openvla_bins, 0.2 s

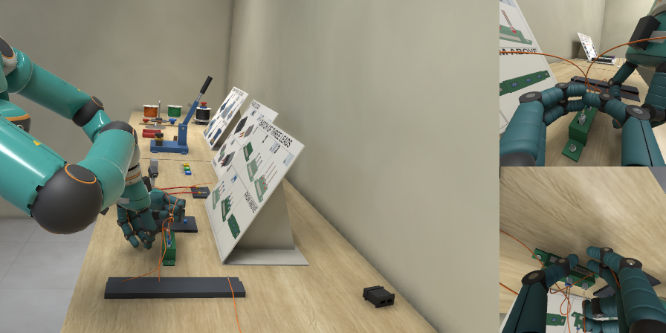R -228 157 1052, 11 89 44, -74 -22 63, 11, tips 0 -15 145, 12 14 146, -12 13 147. L -175 109 1091, 55 24 -80, -83 4 -56, 0, tips 0 8 130, 12 -4 131, -12 -4 131. Base. Camera 435, 9 -97 -22

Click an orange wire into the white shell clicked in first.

128 128 128 128 128 128 24 128 128 128 128 128 128 128 128 128 128 128 128 128 128 128 0 128 128 128 128 128 128 128 128 128 128 128 128
